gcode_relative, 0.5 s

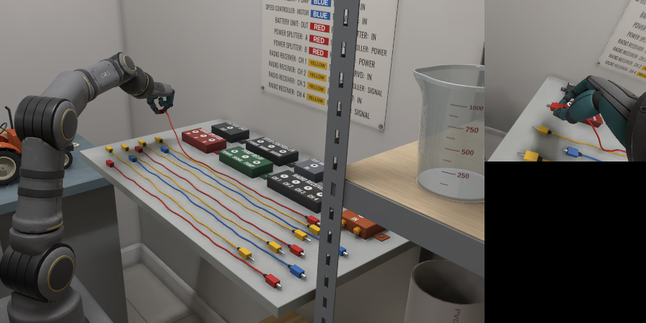R 504 328 97, 22 45 -87, 97 -19 15, 2, tips 14 28 104, 13 49 105, 6 37 54. Base. Camera -134 -864 511, 56 73 -39, 80 -61 0

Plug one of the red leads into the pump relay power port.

G91 G1 X0.0 Y-7.8 Z-0.9 A-4.3 B-0.3 C0.5 S0.0
